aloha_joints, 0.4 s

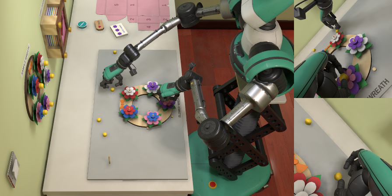R joints 65 22 -78 61 47 -45 34, 638 -85 30, 0 1 -100, 97 26 0, 16, tips 18 25 106, 17 69 107, 6 44 74, -10 40 66, -22 39 59. L joints 63 38 -94 123 21 -75 80, 375 15 58, 0 0 -100, -97 25 0, 6, tips 18 -31 106, 18 -61 109, 7 -44 69, -10 -40 62, -21 -39 56. Torso joints 328. Base. Camera 521 1194 1491, -3 -64 -77, -100 1 2
[1.091, 0.667, -1.647, 2.143, 0.364, -1.310, 1.388, 0.07, 0.018, -0.031, 0.106, 0.018, -0.061, 0.109, 0.007, -0.044, 0.069, -0.010, -0.040, 0.062, -0.021, -0.039, 0.056, 1.131, 0.392, -1.367, 1.072, 0.826, -0.787, 0.590, 0.16, 0.018, 0.025, 0.106, 0.017, 0.069, 0.107, 0.006, 0.044, 0.074, -0.010, 0.040, 0.066, -0.022, 0.039, 0.059, 0.328, 0.000, 0.000, 0.000]

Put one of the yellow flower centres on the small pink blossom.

[1.105, 0.677, -1.629, 2.166, 0.391, -1.328, 1.376, 0.10, 0.018, -0.030, 0.106, 0.018, -0.064, 0.109, 0.007, -0.044, 0.071, -0.010, -0.040, 0.064, -0.021, -0.039, 0.058, 1.131, 0.392, -1.367, 1.072, 0.826, -0.786, 0.590, 0.16, 0.017, 0.026, 0.106, 0.017, 0.069, 0.107, 0.006, 0.044, 0.073, -0.010, 0.040, 0.066, -0.021, 0.039, 0.059, 0.328, 0.000, 0.000, 0.000]
